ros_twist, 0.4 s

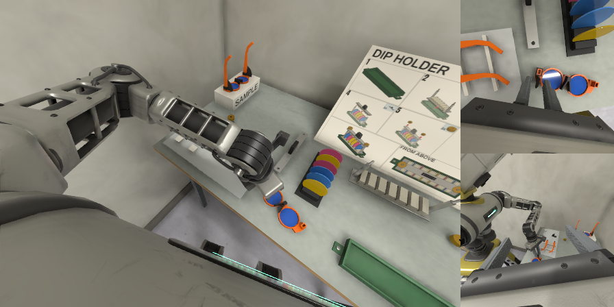R 324 -229 407, 0 98 -21, 97 5 23, 110. L 327 1 43, 26 -22 -94, -64 -77 0, 24. Base. Head 19 54. Camera 109 24 461, 55 19 -81, 33 -94 0

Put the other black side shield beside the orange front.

right_twist: {linear: {x: 0.000, y: 0.000, z: 0.000}, angular: {x: 0.00, y: 0.00, z: 0.00}}
right_gripper: {position: 0.110}
left_twist: {linear: {x: 0.080, y: 0.122, z: 0.089}, angular: {x: 0.08, y: 0.03, z: 0.21}}
left_gripper: {position: 0.024}
cmd_vel: {linear: {x: 0.000, y: 0.000}, angular: {z: 0.000}}
head: {pan: 0.00, tilt: 0.00}
